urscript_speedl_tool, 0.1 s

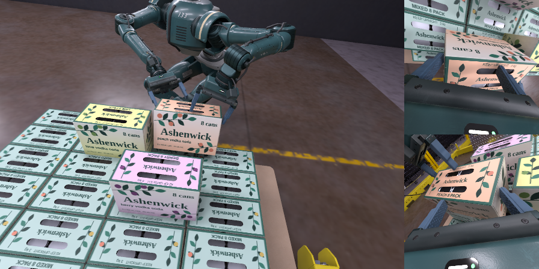R -79 441 695, 45 27 -85, -89 18 -42, 110. L 61 422 592, -30 95 -7, -95 -29 10, 110. Camera 1072, 6 66 75, 100 -9 0

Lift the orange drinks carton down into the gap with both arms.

speedl(in_tool([-0.049, -0.142, -0.088, 0.19, -0.27, 0.11]), a=5) # right
rq_move(0) # right
speedl(in_tool([-0.182, -0.073, -0.050, -0.01, 0.08, -0.15]), a=5) # left
rq_move(0) # left
